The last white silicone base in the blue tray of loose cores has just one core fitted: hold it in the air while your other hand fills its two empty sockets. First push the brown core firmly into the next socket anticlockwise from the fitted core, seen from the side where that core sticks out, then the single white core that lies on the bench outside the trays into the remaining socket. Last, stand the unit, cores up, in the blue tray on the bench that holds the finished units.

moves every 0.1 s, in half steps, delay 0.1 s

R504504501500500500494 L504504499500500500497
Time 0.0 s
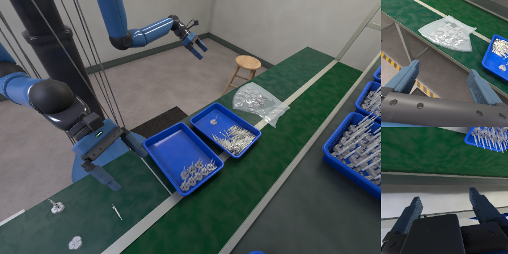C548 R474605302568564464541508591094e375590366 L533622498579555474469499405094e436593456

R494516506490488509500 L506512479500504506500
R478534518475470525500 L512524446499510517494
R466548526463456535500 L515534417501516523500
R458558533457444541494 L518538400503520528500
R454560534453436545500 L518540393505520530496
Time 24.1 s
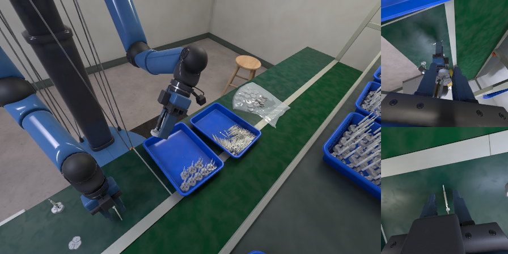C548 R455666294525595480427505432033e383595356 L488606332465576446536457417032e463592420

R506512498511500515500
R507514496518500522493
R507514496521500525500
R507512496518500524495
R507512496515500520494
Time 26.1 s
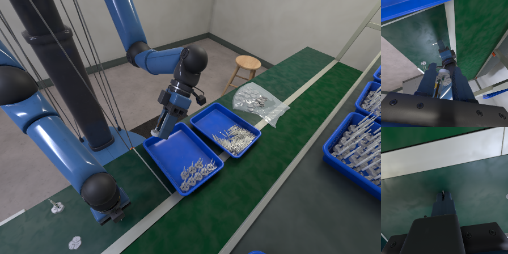C548 R456671293500600500426500433003e405575338 L488606332465576446536457417032e463592420

hold
R508498498
R506482498502498499504
R508462499501490491500
R509448501498482482500
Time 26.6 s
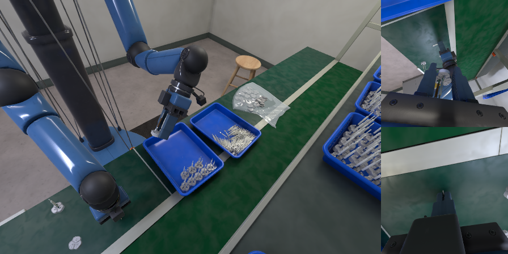C548 R456667293501600500427501431003e403578340 L488606332465576446536458417032e463592420

R511440507496476476500
R518430522496470470500
R525420538495464464500
R531410549490458461500
R534402558486454456500
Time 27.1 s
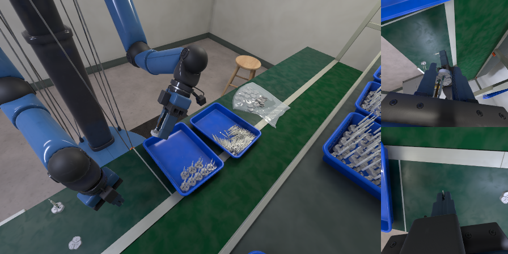C548 R459647299529596500451515414003e387592351 L488606332465576446536458417032e463592420

R536396564483452453500
R536394566478450452500
R536392566472450452500
R534392565470450453500
R534390565467452452500
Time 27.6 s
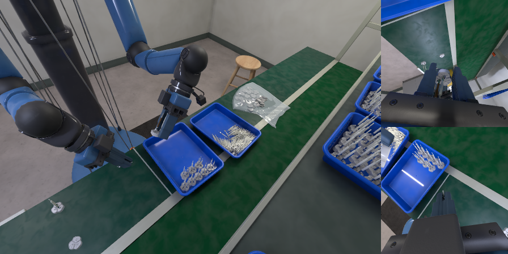C548 R467617317566575503500505400003e375599362 L488606332465576446536457417032e463592420

R534390567463452451500
R539396567461454450500
R544404565461458452500
R557438553469470464500
R572486533483484480500
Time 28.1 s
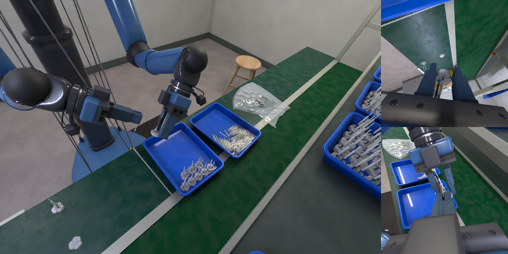C548 R477588335589544515533463413003e371601367 L488606332465576446536457417032e463592420

R569516520
R554522510
R532520502
R513516496
hold
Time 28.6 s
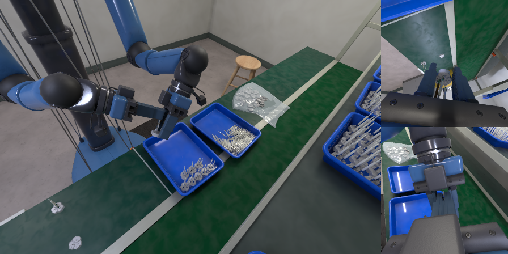C548 R490591339590540517535457417003e377600366 L489606332465576446536458417032e463592420

hold
R504504499500500500500
hold
R504506499
hold
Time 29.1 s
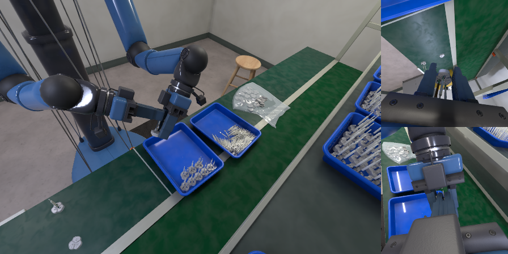C548 R490591338590539517535457417003e377600366 L488606332465576446536457417032e463592420

R503504497
R503504497
R503506497
R503508497
hold
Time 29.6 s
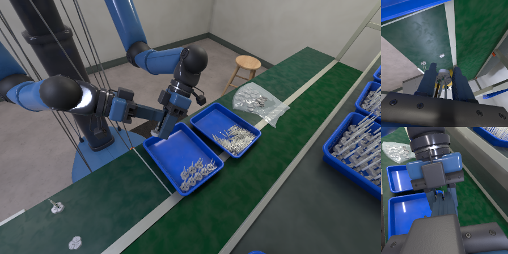C548 R489592338590539517535457417003e377600366 L488606332465576446536457417032e463592420

R503506497
R503506497
hold
hold
R504506499
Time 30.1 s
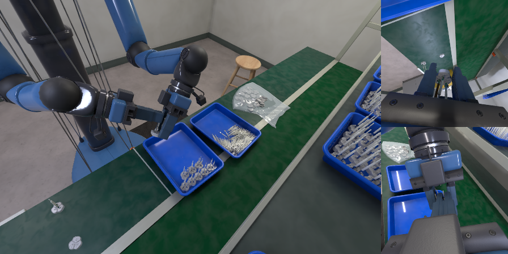C548 R489592337590539517535457417003e377600366 L488606332465576446536457417032e463592420

R503508497
R503508497
hold
R502506499
hold
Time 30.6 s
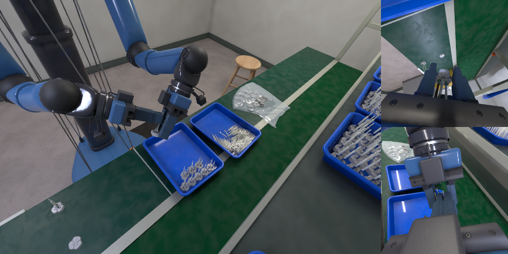C548 R489593337590539517535457417003e377600366 L488606332465576446536457417032e463592420

R504504499
hold
R504504499500500500510
R504504499500500500507
hold
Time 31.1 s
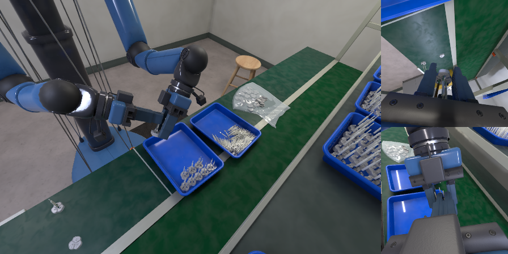C548 R489593337590539517535457417003e376600366 L488606332465576446536457417032e463592420

hold
R504504501
hold
R499502498
R475492493
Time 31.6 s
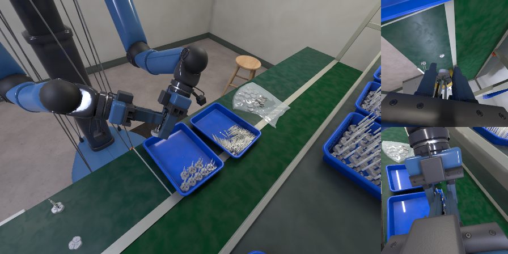C548 R489593337590539517535457417010e376600366 L488606332465576446536457417032e463592420

R446482488500500500507
R422482481
R410486477500500500515 L505508503502498499500
R414492475 L514536517510490497500
R427496477500500500516 L525568532517480493500
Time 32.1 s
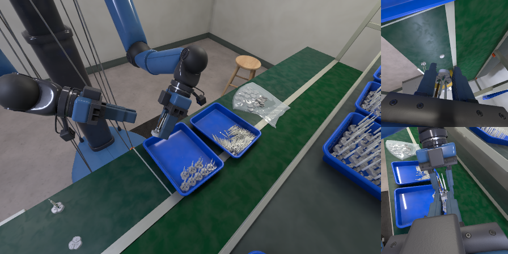C548 R469588332591539517534457417019e368602369 L489607333466577446537458417032e463592420

R444498482 L535592543522474489500
R460500486 L542604552525474486500
R480500492 L543608553529476484500
L541608554528476483500
L538606553527480479500
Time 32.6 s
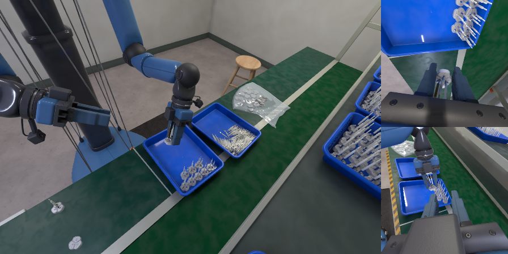C548 R457587328591539517534457417028e361603372 L498633346487591460552472419032e457597427

L538604551526484477500
L529596537525488479500
L517586520520490483500
L511570507514494485500
L508554504511498488500
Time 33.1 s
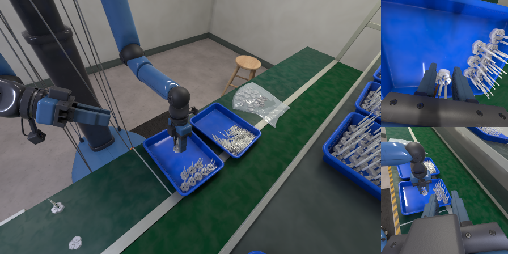C548 R457587328591539517534457417028e361603372 L505658356509598480558479421032e453599430

L504530501506498494500
hold
hold
hold
hold
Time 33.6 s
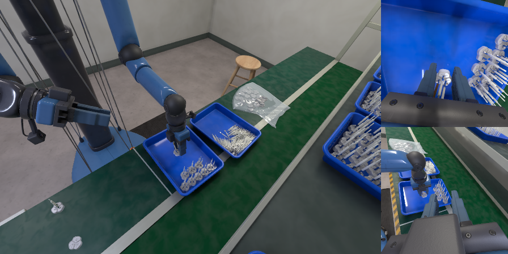C548 R457587328591539517534457417028e361603372 L505663356513598484558479421032e452599429

L505514496506502511500
L506522494511502520500
L508524493512502523500
L507524496512502523500
L505522496508502518500
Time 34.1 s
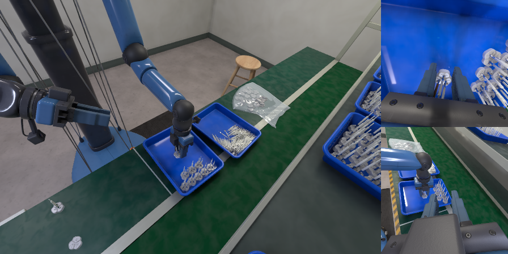C548 R457587328591539517534457417028e361603372 L506666355499600491559493419032e458595423

L505522496506502511500
L503518497
L504510499500500500527
hold
L504508499
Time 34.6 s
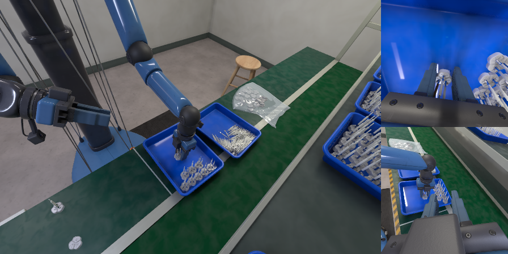C548 R457587328591539517534457417028e361603372 L506669355492600494558500419032e464591417

hold
hold
hold
L503502501501500502505
L503474501
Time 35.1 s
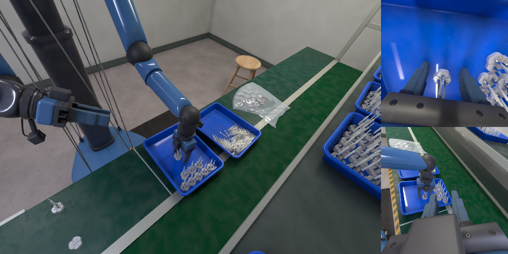C548 R457587328591539517534457417028e361603372 L506669355492600494558500419063e464591417

L504440499500500500507
L502416499497500499500
L500408500496500495500
L497420505491498484500
L495436510484498476500
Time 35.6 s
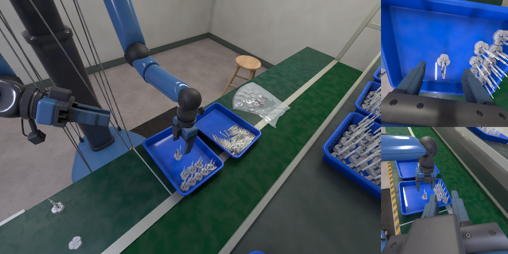C548 R457587328591539517534457417028e361603372 L506649355496600492558495419070e461593421

L494452513483498474500
L494464513484496476500
L496474508486498482500
L497482505490498489500
L501492502496498493500
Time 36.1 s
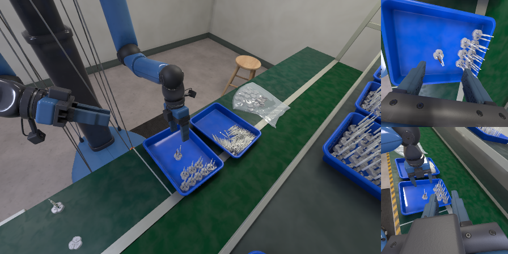C548 R457587328591539517534457417028e361603372 L503637359517596477557471423070e449600433

hold
hold
hold
hold
hold
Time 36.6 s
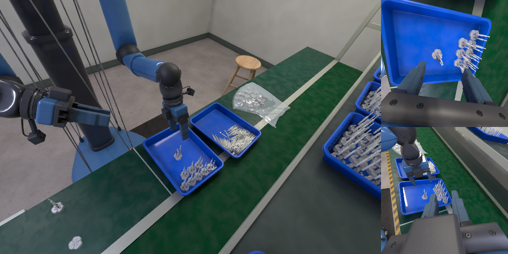C548 R457587328591539517534457417028e361603372 L503636359520595476557469424070e447601435

hold
hold
hold
hold
hold
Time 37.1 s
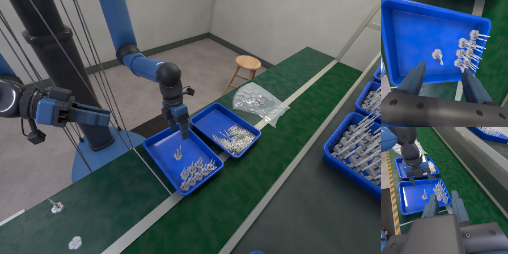C548 R457587328591539517534457417028e361603372 L503636359520595476557469423070e448601435

done
